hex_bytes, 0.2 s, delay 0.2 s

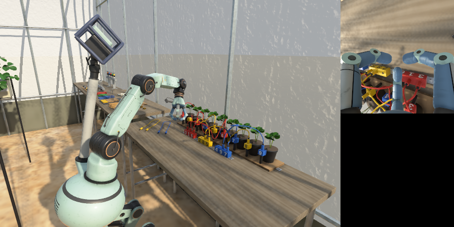R 48 432 1249, -6 82 -57, 8 57 82, 23, tips 0 -19 133, 17 9 133, -16 10 133. Base. Camera 561, 0 30 96, 100 1 0

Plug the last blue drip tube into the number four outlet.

800800800800800800D7B8008008008008008008008008007FE976800
